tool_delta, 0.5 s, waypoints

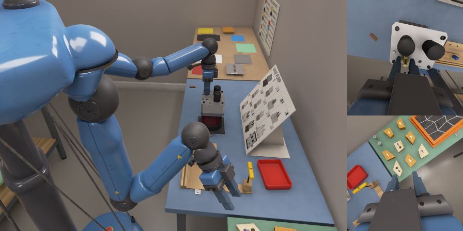R 151 618 439, 47 84 -28, -55 2 -84, 41. L 148 631 1077, 0 100 0, -13 0 -99, 24. Base. Camera 1650, -2 59 81, 100 3 0

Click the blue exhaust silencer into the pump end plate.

R500500500 L499525464500501500514 B500500500
